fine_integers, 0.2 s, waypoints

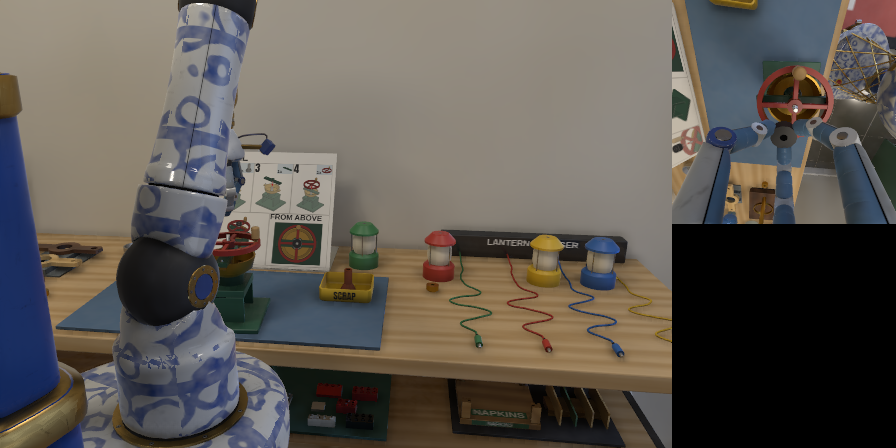R 433 245 228, 0 1 -100, -100 5 0, 23, tips 0 -19 146, 17 10 146, -16 9 146. Base. Camera -398 -445 503, 85 45 -28, 47 -88 0
43327,24497,22806,-21544,22740,91,2252,0,-1946,14602,1725,973,14577,-1595,943,14576,0,0,0

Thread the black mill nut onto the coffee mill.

42488,22680,21526,-22383,22035,93,746,0,-271,13813,-178,-218,13481,274,-278,13482,0,-2,0
